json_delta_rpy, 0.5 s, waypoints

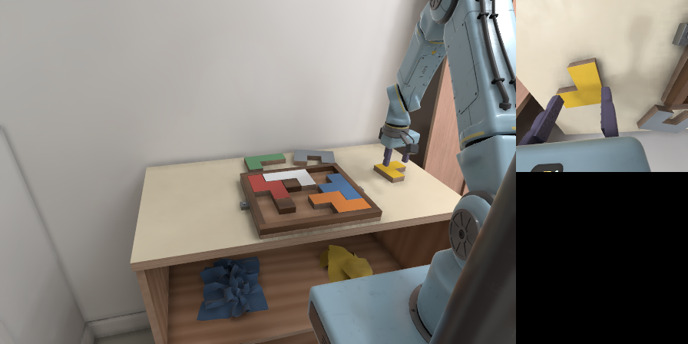R 549 -171 58, 1 0 -100, -13 99 0, 60. Base. Camera -167 384 486, 85 -19 -49, -22 -98 0

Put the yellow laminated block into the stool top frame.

{"arm": {"position": {"x": -2.0, "y": -1.3, "z": -32.3}, "rotation": {"roll": 0.2, "pitch": 0.5, "yaw": 0.0}}, "base": {"forward": 0.0, "left": 0.3, "turn_left": 0.0}}
